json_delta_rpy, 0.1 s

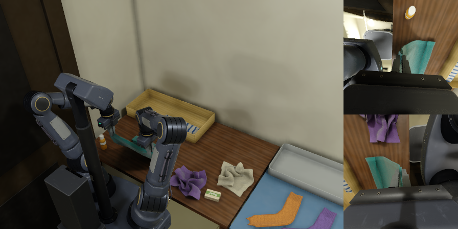R 290 -8 190, 2 1 -100, -100 0 -2, 8. L 290 234 196, 3 0 -100, 100 0 3, 5. Base. Camera -607 -828 1376, 62 47 -63, 57 -82 -5

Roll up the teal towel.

{"right": {"position": {"x": -2.9, "y": 0.2, "z": 20.8}, "rotation": {"roll": -0.2, "pitch": 0.3, "yaw": 0.0}}, "left": {"position": {"x": -2.9, "y": 0.0, "z": 20.9}, "rotation": {"roll": 0.0, "pitch": 0.3, "yaw": 0.0}, "grip": 0.00}}
